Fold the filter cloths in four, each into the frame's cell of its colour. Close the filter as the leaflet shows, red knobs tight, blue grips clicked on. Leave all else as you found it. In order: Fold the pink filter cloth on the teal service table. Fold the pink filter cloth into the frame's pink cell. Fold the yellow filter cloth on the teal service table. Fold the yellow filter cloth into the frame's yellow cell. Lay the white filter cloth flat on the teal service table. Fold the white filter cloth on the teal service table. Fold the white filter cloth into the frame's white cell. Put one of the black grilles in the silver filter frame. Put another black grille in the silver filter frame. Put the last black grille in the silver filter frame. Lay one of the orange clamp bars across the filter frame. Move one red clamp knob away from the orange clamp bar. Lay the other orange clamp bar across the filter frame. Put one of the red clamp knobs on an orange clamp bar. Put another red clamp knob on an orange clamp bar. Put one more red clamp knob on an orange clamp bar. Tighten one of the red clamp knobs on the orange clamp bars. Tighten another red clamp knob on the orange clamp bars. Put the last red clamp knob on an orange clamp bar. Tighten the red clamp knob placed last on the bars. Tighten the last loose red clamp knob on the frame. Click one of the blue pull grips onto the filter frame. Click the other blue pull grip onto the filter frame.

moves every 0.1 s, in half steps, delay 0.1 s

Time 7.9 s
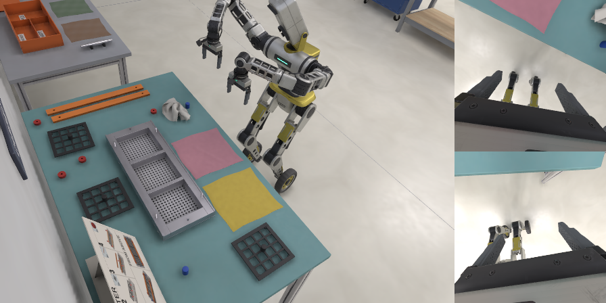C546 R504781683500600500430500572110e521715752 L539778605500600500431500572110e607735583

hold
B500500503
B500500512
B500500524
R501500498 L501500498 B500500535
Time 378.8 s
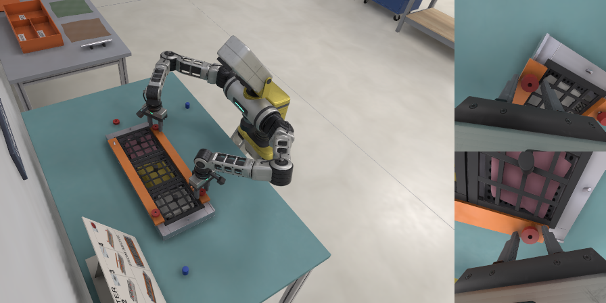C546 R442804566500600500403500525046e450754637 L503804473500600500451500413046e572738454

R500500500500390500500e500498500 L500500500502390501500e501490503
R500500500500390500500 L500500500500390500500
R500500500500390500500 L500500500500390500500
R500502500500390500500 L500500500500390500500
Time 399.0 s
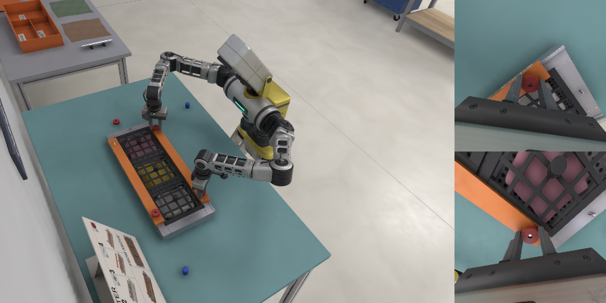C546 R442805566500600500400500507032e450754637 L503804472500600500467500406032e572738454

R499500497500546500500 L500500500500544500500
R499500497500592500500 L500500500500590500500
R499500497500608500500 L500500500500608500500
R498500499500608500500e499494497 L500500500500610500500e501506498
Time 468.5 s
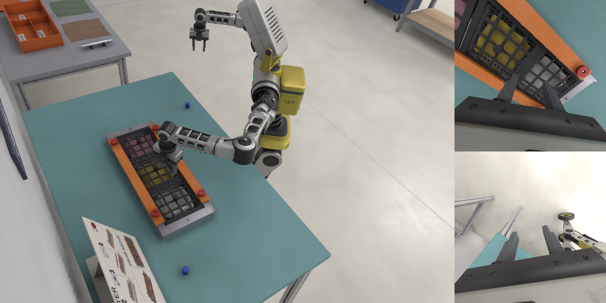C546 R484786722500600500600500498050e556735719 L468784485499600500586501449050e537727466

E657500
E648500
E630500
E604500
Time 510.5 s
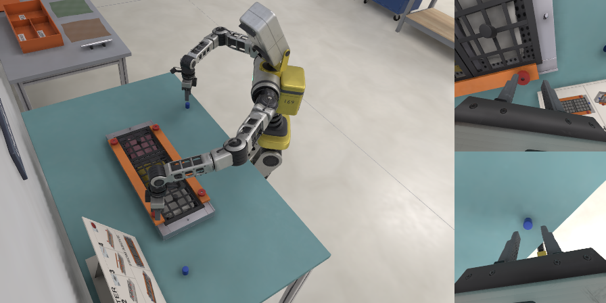C546 R476803630500600500511500599044e514742690 L464796439495600494518495402047e534732467

L539496457491466508500
L540496455491466508500
L543498452492466507500
L541500451491466508497
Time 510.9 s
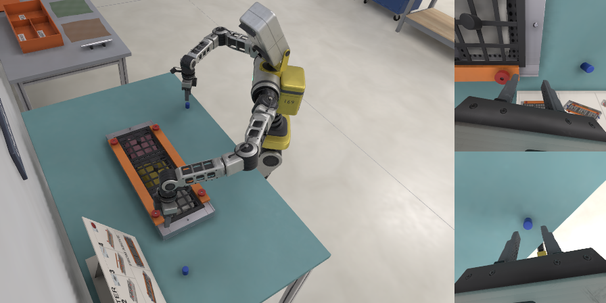C546 R476803630500600500511500599044e514742690 L472795429492599486543491410047e544733464

L538502451492466511497
L536504452493468512500
L535510449492468514500
L538518446492468514500
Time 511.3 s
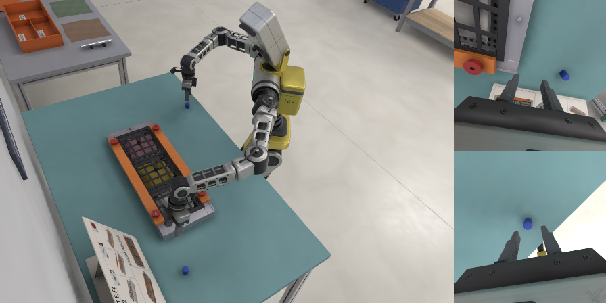C546 R476803630500600500511500599044e514742690 L481796419488597478565491424044e553735462

L539524444491468516500
L541528441491470516500e530514500
L542532439491470516500e524518501
L539532440492470514500
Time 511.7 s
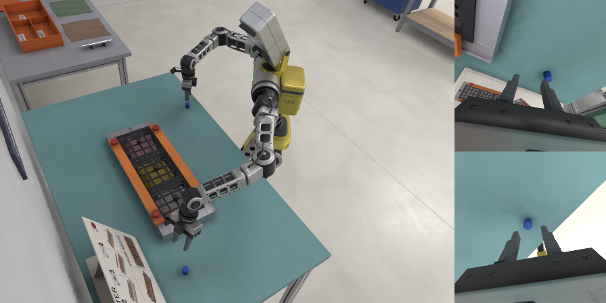C546 R476803630500600500511500599044e514743690 L489801406483594469582495442044e559738462

L530526453493476512500
L521518468495484506500
L512508484498492503500
hold
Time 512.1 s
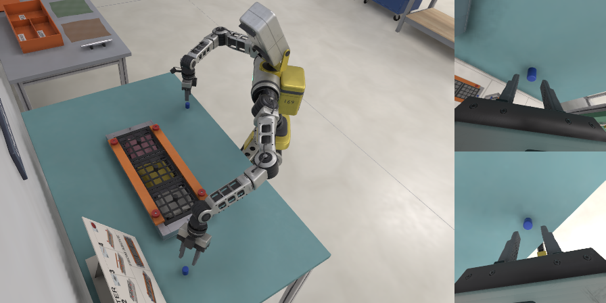C546 R476803630500600500511500599044e514742690 L495806397482591462590500456044e560739462

L500500500
hold
R500502500
R500508500500494500500 L500506497
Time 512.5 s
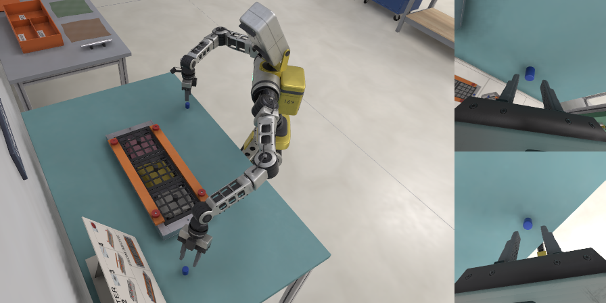C546 R476803630500600500511500599044e514743690 L495806397482591462590500457044e560739462

R500516497500488500500 L496512495
R498524496500482500500 L494518491
R498528496500478500500 L493520490
R500532497500478500500 L496520489
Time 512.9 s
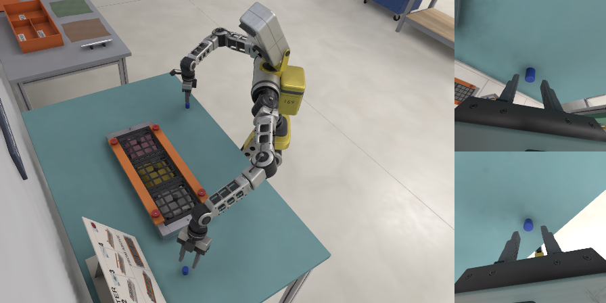C546 R475807629500600500501500600044e514745689 L494809396482591462590500457044e555737462

R500532497500478500500 L496522489
R500530497500478500500 L494522488
R498530496500478500500 L493520490
R498524496500482500500 L494516491
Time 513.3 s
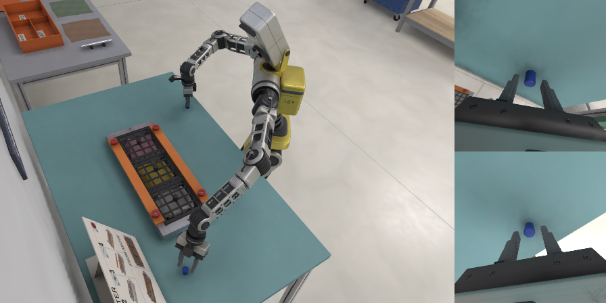C546 R475813628500600500484500599044e513748688 L493814393482591462590500457044e548737463

R500514497500488500500 L498510493
R500506500 Le496506502
hold
R500500500 L500500500
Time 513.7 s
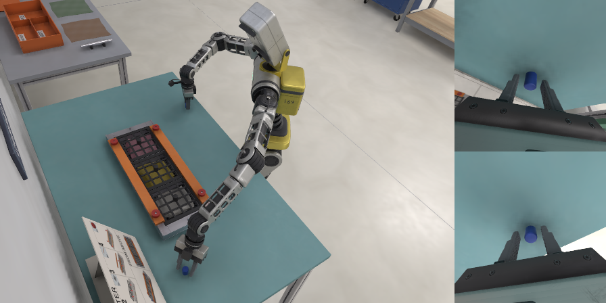C546 R475816628500600500476500597044e513749688 L493816392482591462590500457044e546737463

hold
hold
R500500500500500500466 L500500500500500500465
hold
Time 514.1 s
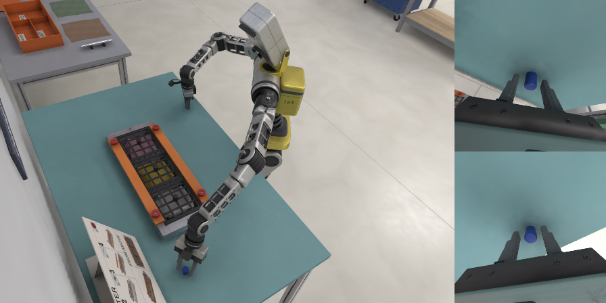C546 R475816628500600500477500597039e513749688 L493816392482591462590500457027e546737463

hold
hold
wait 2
R499482502500492500500 L502484507500502500500
R496464502500484500500 L504466515500504500500
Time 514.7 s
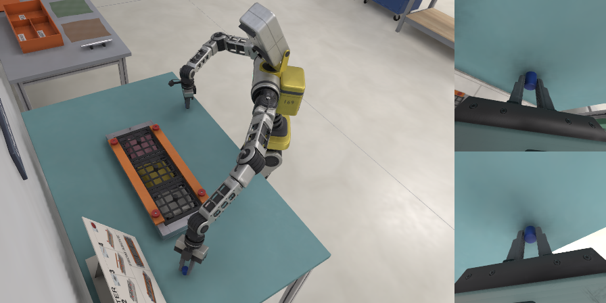C546 R475815628500600500474500597023e513748688 L493814393482591462590499456023e548737463

R494452505500476500500 L507456525502506501500
R490450507500472500500 L505456534500510500500e566506491
R481454513500472500500 L504462545500512500500e564502495
R473462520500472500500 L504468555500512500500e560504499
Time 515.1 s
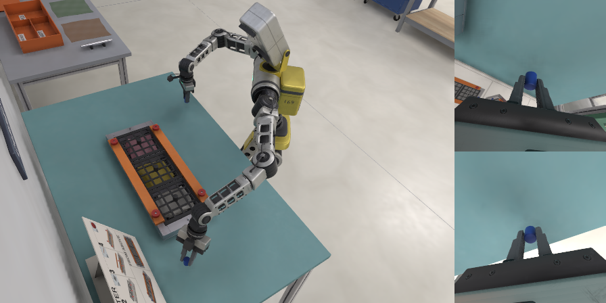C546 R472805630500600500456500590023e513743689 L494805400479591463587500450023e562738461

R467468528500472500500 L504474562500512500500
R463470533500472500500 L501478570500512500500
R460474535500472500500 L503486574501512498500
R457478538500472500500 L503492574503514500500
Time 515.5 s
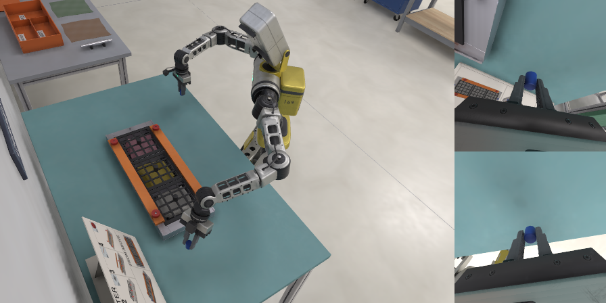C546 R465798636500600500438500579023e513740690 L494800414476590465582499442023e573739462

R457482538500468500500 L502496571502514501500
R456484537502466501500 L503500570500514500500e528508506
R454486538502464501500 L505504568501512498500
R452488542500462500500 L503504567503512500500
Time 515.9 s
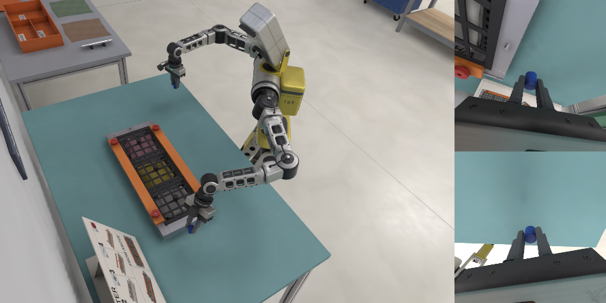C546 R455794645500600500421500561023e512738688 L495800430472591468576500435023e580740463

R450490545499462502500 L503506567500514500500
R450492545499464502500 L504508565500514500500
R458494536502472501500 L505510551500510500500
R471496523502480501500 L503508532503506500500e508508503
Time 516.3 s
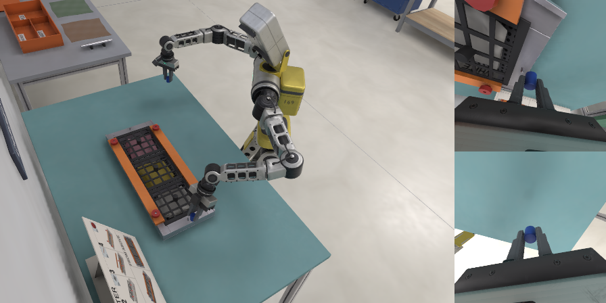C546 R445793654501600500408501539023e510738685 L496801443469590470569499428023e584739464

R484498511 L501504516
L499500504
hold
hold
L495496496
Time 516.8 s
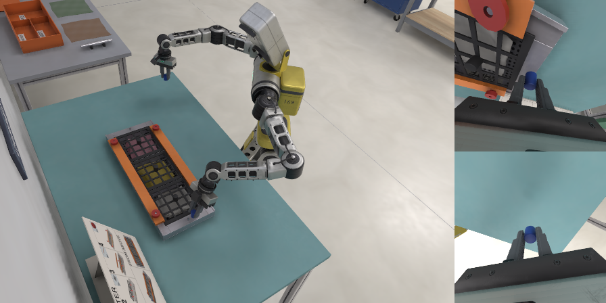C546 R443793655500600500406500535023e509737684 L496802445469591471569500427023e584740465

L491492496
L483492493
L477494491
L479500492
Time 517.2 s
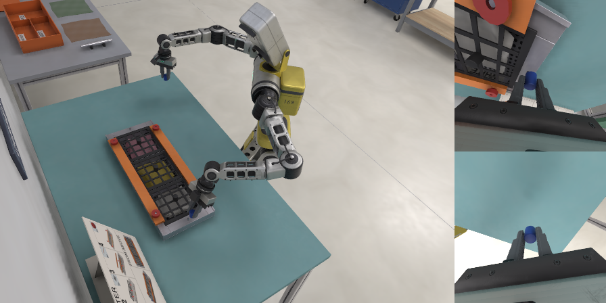C546 R443793655500600500406500535023e509737684 L493800444469591471569500427023e581740464

L483502493
L491502496
hold
hold
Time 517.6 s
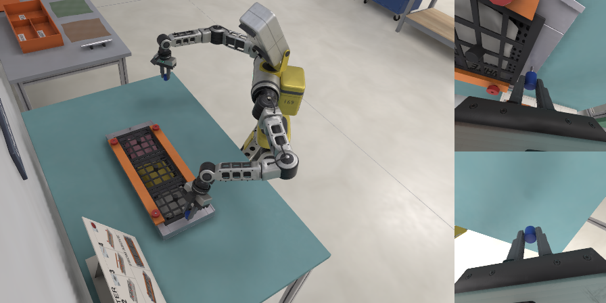C546 R443793655500600500406500535023e509737684 L490801442469591471569500427023e578739463

hold
L500504500
L499508502
L499508502
L502508501
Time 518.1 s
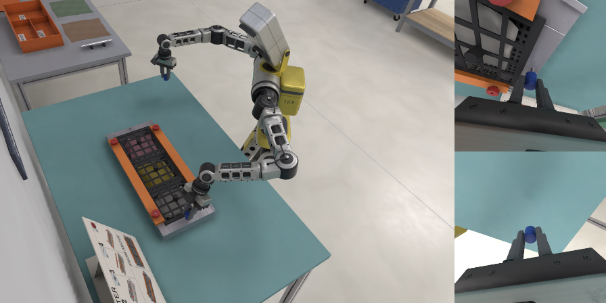C546 R443793655500600500406500535023e509737684 L490802443469591471568500427023e578739463

L502508501
L502508501
L500506500
hold
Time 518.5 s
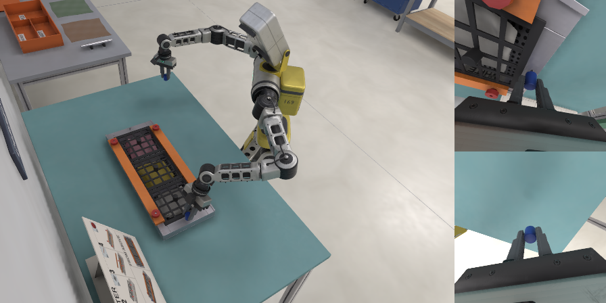C546 R443793655500600500406500535023e509737684 L491803443469591471569500427023e578739463

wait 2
L499504502
L499508502
L499512502
L499510502
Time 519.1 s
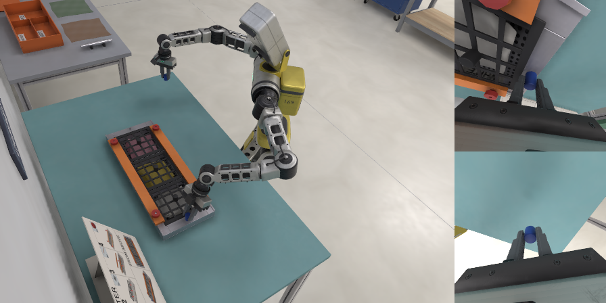C546 R443793655500600500406500535023e509737684 L491805443470591471569500427023e577739463

L499510502
L499508502
hold
hold
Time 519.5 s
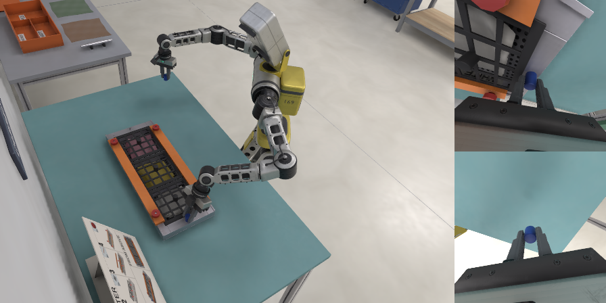C546 R443793655500600500406500535023e509737684 L491806443469591471569500427023e577739463

L499506502
L499510502
L499512502
L499516502
L499520502
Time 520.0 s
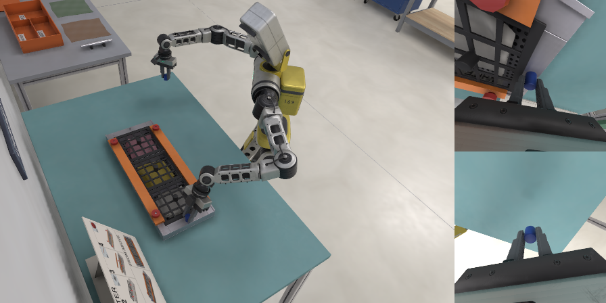C546 R443792655500600500406500535023e509737684 L491806443469590470569500427023e577739463

L499522502
hold
hold
L499516502
L499510502
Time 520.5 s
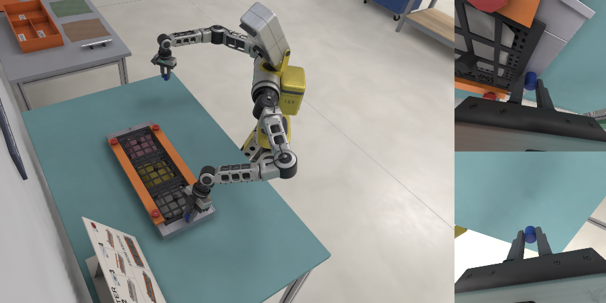C546 R443793655500600500406500535023e509737684 L491806442469590470569500427023e577739463

L499506502
L499502502
L498498503
L498494503
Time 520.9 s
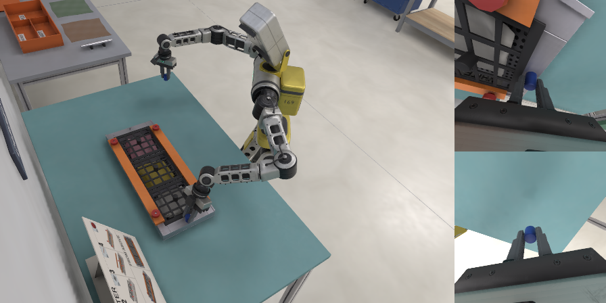C546 R443793655500600500406500535023e509737684 L491806442470591471569500427023e577739463

L498492503
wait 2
L498496503
L498498503499500502521
hold
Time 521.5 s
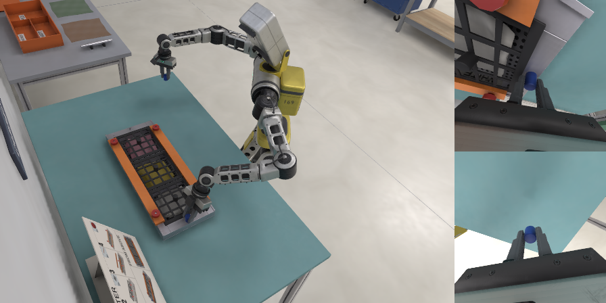C546 R443792655500600500406500535023e509737684 L491807442470591471569500427023e577738463

hold
L501500498
hold
hold
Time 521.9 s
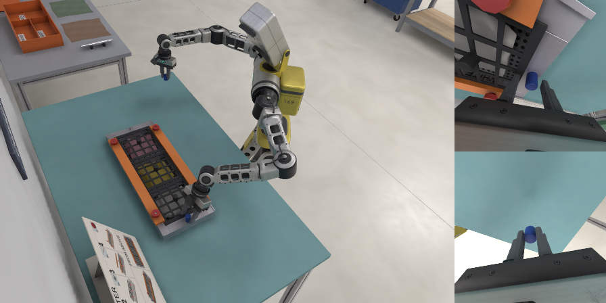C546 R443793655500600500406500535023e509737684 L490806443469591471569500427044e577739463

hold
hold
L503482502e506508502
L506462505
L512450511501502498500
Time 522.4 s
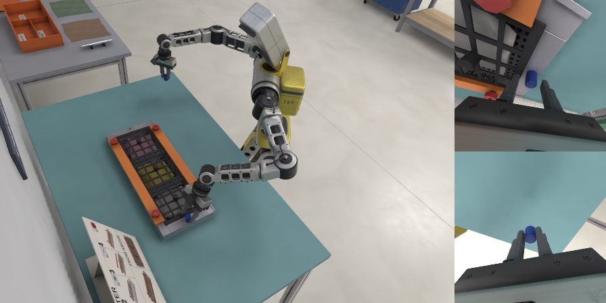C546 R443793655500600500406500535023e509737684 L491802443469591471569500427044e579739463

L517448517504502495503
L524452525510500490500
L528456533516500485500
L534462542519500481500
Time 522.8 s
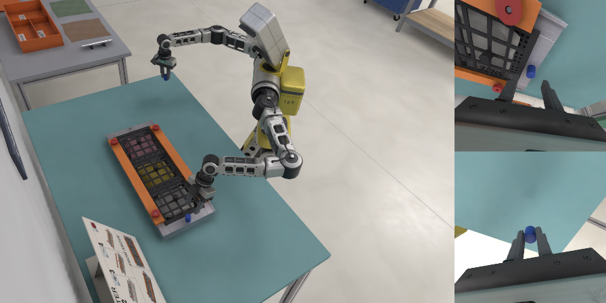C546 R443793655500600500406500535023e509737684 L496792449475594477568500427047e582739464

L538466550517500480500e500504500
L543470556517500480500e502506501
L543476559517498480503e504502501
L538484550513498485500e502500501
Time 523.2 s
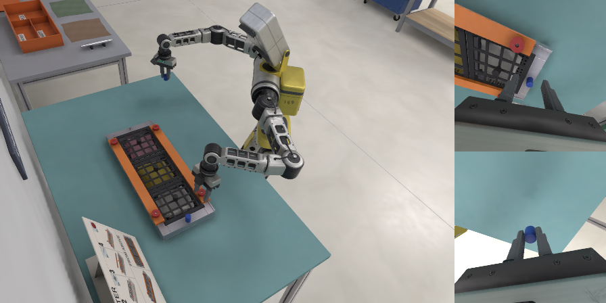C546 R443792655500600500406500535023e509737684 L505785460489599489568500427049e583739464

Re502496501 L526492536510500490500
L513498519
L504500505502500497500
L500502500
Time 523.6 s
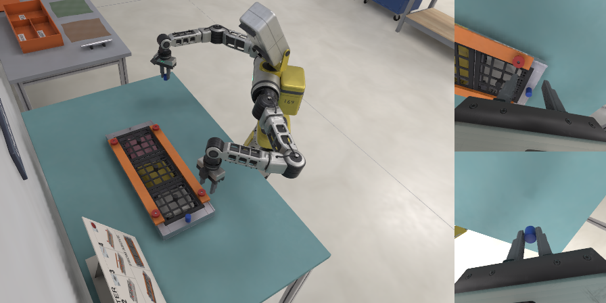C546 R443792655500600500406500535023e509737684 L508784465494600494568500427050e583739464

hold
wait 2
B500500503
B500500510
B500500521
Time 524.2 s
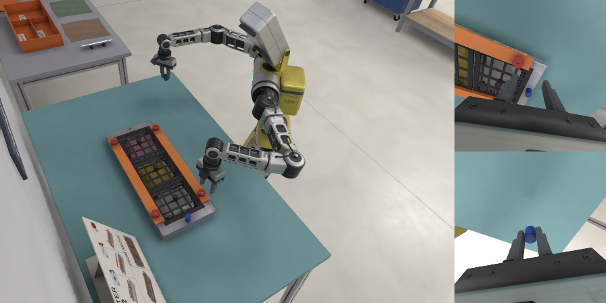C546 R442793654500600500406500534023e508737683 L509784465494600494569500427050e584739464

L501500498 B500500532
R500500497500498500500 B500500543
B500500552
L501500499 B500500560
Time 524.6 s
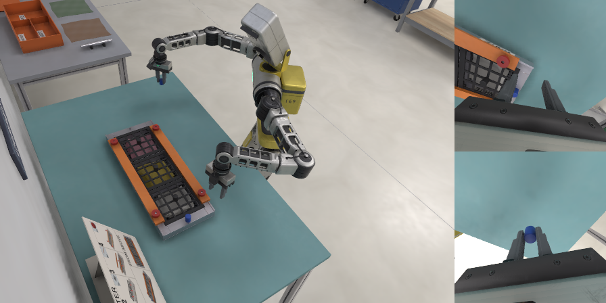C546 R436793639500600500403500524023e497737673 L523784458495600493576500435050e600739466

L503500500 B500500567
R499500499 B500500572
B500500576
B500500578
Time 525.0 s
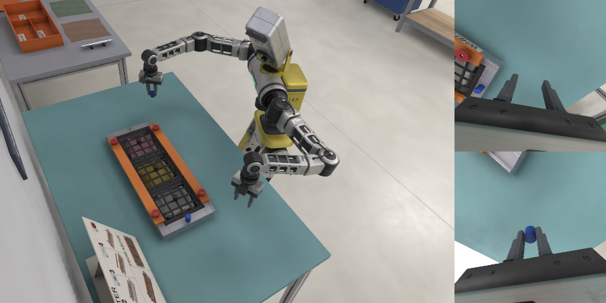C546 R429793608500600500400500503023e481737653 L552784449496600492588500452050e626739473

B500500579
B500500578
B500500575
B500500570
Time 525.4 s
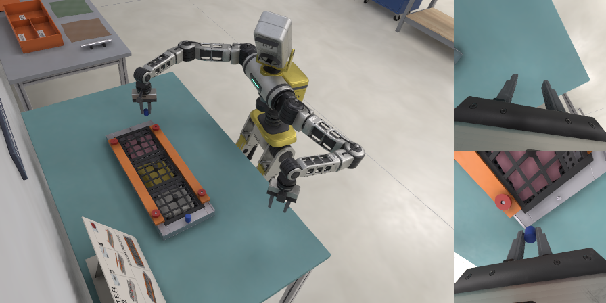C546 R429793572500600500402500479023e469737628 L586784446498600492597500474050e652739487

B500500564
B500500557
R500500502 B500500548
B500500538
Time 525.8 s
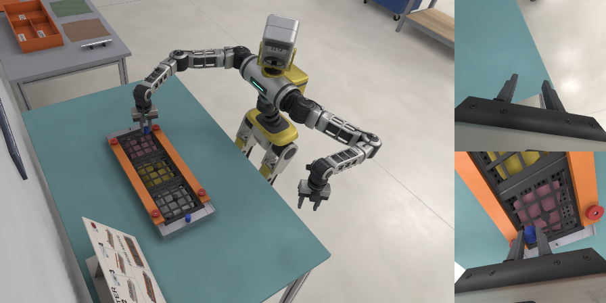C546 R435793544500600500408500461023e464737608 L613784449500600491600500493050e669739501

R498500502 L498500500 B500500528
L498500498 B500500517
R498500502 L496500499 B500500507
hold
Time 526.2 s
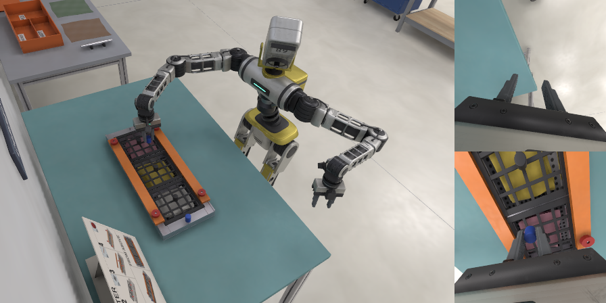C546 R439793534500600500411500455023e463737602 L623784452500600491600500500050e674739506

hold
hold
hold
R500500500 E491500
E467501
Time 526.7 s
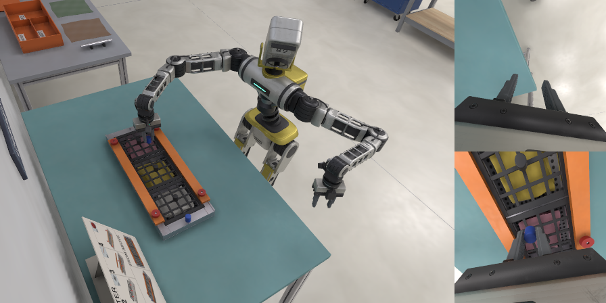C546 R439793534500600500411500455023e463737602 L622784452500600492600500500050e674739506

E435502
E402504
E377505
E366505
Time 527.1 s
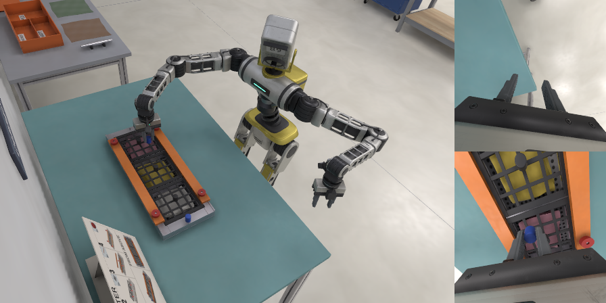C546 R439793534500600500411500455023e463737602 L622784452500600492600500500050e674739506

E369504
E388504
E419503
hold
